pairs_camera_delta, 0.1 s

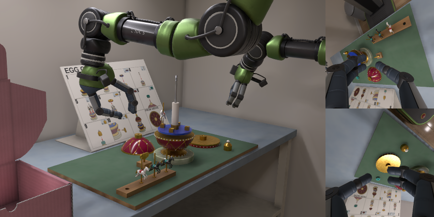R 234 -13 1343, -37 90 23, -8 22 -97, 30, tips 0 -24 130, 12 23 131, -12 23 131. L -115 17 1005, 44 83 35, -82 53 -21, 20, tips 0 -1 140, 12 -38 147, -12 -38 147. Base. Camera 422, 3 -97 -22

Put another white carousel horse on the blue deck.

R: position x=+0 y=+0 z=+0 grip=-1 thumb thumb_x=+0 thumb_y=+0 thumb_z=+0 index index_x=+0 index_y=+0 index_z=+0 middle middle_x=+0 middle_y=+0 middle_z=+0 | L: position x=-1 y=+28 z=-37 rotation rx=-0.5 ry=-11.1 rz=-0.9 grip=-1 thumb thumb_x=+0 thumb_y=+0 thumb_z=+0 index index_x=+0 index_y=+0 index_z=+0 middle middle_x=+0 middle_y=+0 middle_z=+0 | base forward=+0 left=+0 turn_left=+0.0
